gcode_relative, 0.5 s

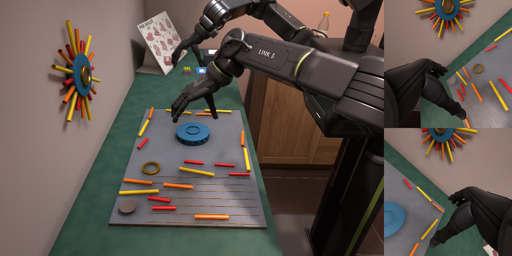R 531 -210 259, 0 0 -100, 100 0 0, 81, tips 13 -10 103, 18 89 104, 3 90 105, -11 90 102, -24 88 86. L 497 174 268, 0 0 -100, -100 0 0, 81, tips 13 10 103, 18 -89 104, 3 -90 105, -11 -90 102, -24 -88 86. Base. Camera 490 794 635, 2 -84 -55, -100 -3 0

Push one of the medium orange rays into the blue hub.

T1 G91 G1 X-2.8 Y2.9 Z2.0 A-0.1 B-0.1 C0.0 S80.6
T2 G91 G1 X-3.0 Y3.1 Z0.5 A-0.1 B-0.1 C0.0 S80.6
M100 (base) 12.9 -15.9 0.2
